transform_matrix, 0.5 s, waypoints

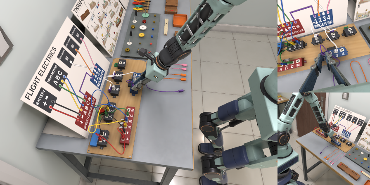R 565 -55 56, 54 0 -84, 0 -100 1, 15. Base. Camera 478 473 764, 8 -57 -82, -99 -13 -1
matrix: 0.844 -0.001 0.537 0.565 0.002 -1.000 -0.005 -0.055 0.537 0.005 -0.844 0.056; gripper: 0.015
base: 0.000 0.000 0.000

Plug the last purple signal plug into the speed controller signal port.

matrix: 0.844 -0.001 0.536 0.559 0.002 -1.000 -0.005 -0.055 0.536 0.005 -0.844 0.075
